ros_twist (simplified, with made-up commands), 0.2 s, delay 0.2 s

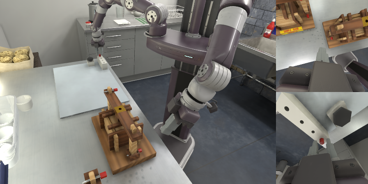R 56 -695 93, -15 -9 -98, 51 -86 0, 28. L 590 194 252, 25 -33 -91, -79 -61 0, 0. Base. Camera 964 335 673, -67 -46 -58, -59 81 4

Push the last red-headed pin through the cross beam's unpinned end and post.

right_twist: {linear: {x: -0.002, y: 0.000, z: -0.016}, angular: {x: 0.01, y: 0.01, z: 0.00}}
right_gripper: {position: 0.028}
left_twist: {linear: {x: 0.000, y: 0.000, z: 0.000}, angular: {x: 0.00, y: 0.00, z: 0.00}}
left_gripper: {position: 0.000}
cmd_vel: {linear: {x: 0.000, y: 0.000}, angular: {z: 0.00}}
